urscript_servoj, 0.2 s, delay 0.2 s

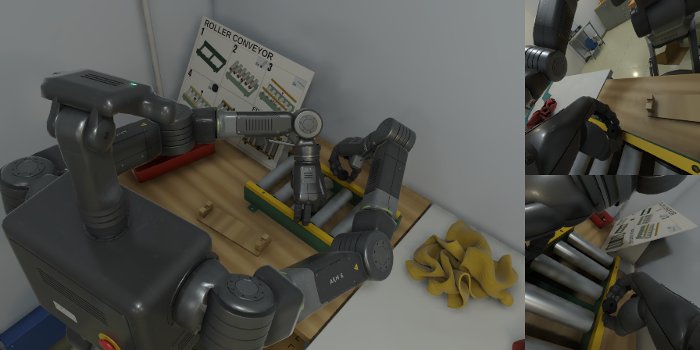R joints 65 18 -35 52 71 -83 -57, 622 -144 80, 0 0 -100, 28 96 0, 24, tips 15 27 124, 24 68 126, 6 65 125, -10 41 65, -21 39 59. L joints 81 -5 -82 50 112 -89 -89, 445 -111 82, 0 1 -100, 80 60 0, 20, tips 16 -30 124, 24 -64 126, 6 -67 125, -10 -43 56, -22 -42 51. Torso joints 276. Base. Camera -248 -435 1026, 58 36 -73, 54 -84 1
servoj([1.1428, 0.3055, -0.6149, 0.9052, 1.2420, -1.4544, -1.0017]) # right
rq_move(190) # right
set_thumb([0.015, 0.027, 0.124]) # right
set_index([0.024, 0.068, 0.126]) # right
set_middle([0.006, 0.065, 0.125]) # right
set_ring([-0.010, 0.041, 0.065]) # right
set_little([-0.021, 0.039, 0.059]) # right
servoj([1.4126, -0.0862, -1.4290, 0.8760, 1.9507, -1.5462, -1.5556]) # left
rq_move(202) # left
set_thumb([0.016, -0.030, 0.124]) # left
set_index([0.024, -0.064, 0.126]) # left
set_middle([0.006, -0.067, 0.125]) # left
set_ring([-0.010, -0.043, 0.056]) # left
set_little([-0.022, -0.042, 0.051]) # left
set_torso([0.276])
set_base([0.000, 0.000, 0.0000])

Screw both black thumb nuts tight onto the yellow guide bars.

servoj([1.1129, 0.3266, -0.6108, 0.9731, 1.2221, -1.4281, -0.9115]) # right
rq_move(240) # right
set_thumb([0.018, 0.053, 0.115]) # right
set_index([0.022, 0.053, 0.121]) # right
set_middle([0.005, 0.052, 0.120]) # right
set_ring([-0.010, 0.041, 0.062]) # right
set_little([-0.020, 0.039, 0.056]) # right
servoj([1.4177, -0.0627, -1.4499, 0.9144, 1.9696, -1.4948, -1.5023]) # left
rq_move(193) # left
set_thumb([0.016, -0.029, 0.124]) # left
set_index([0.025, -0.067, 0.125]) # left
set_middle([0.006, -0.069, 0.125]) # left
set_ring([-0.010, -0.042, 0.056]) # left
set_base([0.000, 0.000, -0.0005])
